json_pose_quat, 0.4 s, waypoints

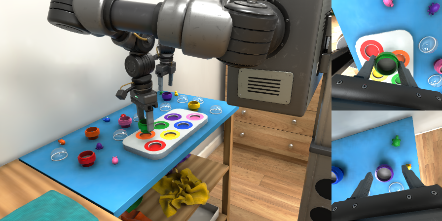R 655 -300 71, 12 -3 -99, -6 -100 2, 72. L 436 137 88, -1 0 -100, 91 -41 -1, 55. Base. Camera -100 757 475, 54 -75 -39, -82 -56 -6
{"right": {"position": [0.655, -0.300, 0.071], "rotation": [0.012, 0.998, -0.030, 0.058], "gripper": 0.072}, "left": {"position": [0.436, 0.137, 0.088], "rotation": [0.002, -0.839, -0.544, 0.002], "gripper": 0.055}, "base": [0.000, 0.000, 0.000]}

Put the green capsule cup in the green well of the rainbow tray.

{"right": {"position": [0.641, -0.287, 0.066], "rotation": [0.003, 1.000, -0.001, 0.004]}, "left": {"position": [0.464, 0.030, 0.098], "rotation": [-0.003, -0.955, -0.296, 0.002], "gripper": 0.051}}
